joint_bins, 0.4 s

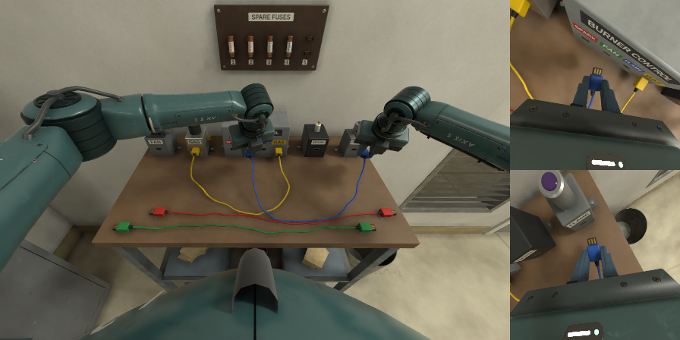R joints 74 56 -76 93 -117 78 -123, 565 -336 84, 37 -11 -92, -32 -95 -1, 21. L joints 89 11 -95 78 -112 82 -91, 566 19 87, 36 10 -93, 32 -95 2, 21. Torso joints 405. Base. Head 0 46. Camera 110 0 474, 70 0 -72, 0 -100 0

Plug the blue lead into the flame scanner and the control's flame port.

123 126 127 113 141 107 69 0 121 107 126 99 131 106 75 0 128 128 128 128 128 128
